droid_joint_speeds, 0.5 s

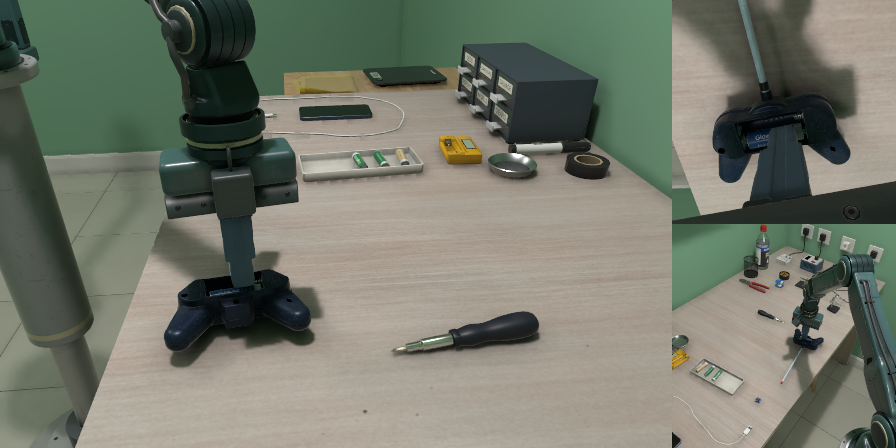R joints 43 56 82 3 38 -145, 404 -395 806, 1 -8 -100, 99 17 0, 0. Camera 457 -807 1096, 8 86 -51, 100 -9 -1

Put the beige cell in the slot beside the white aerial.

[-0.29, -0.15, 0.02, -0.05, 0.22, 0.41, 0.82]
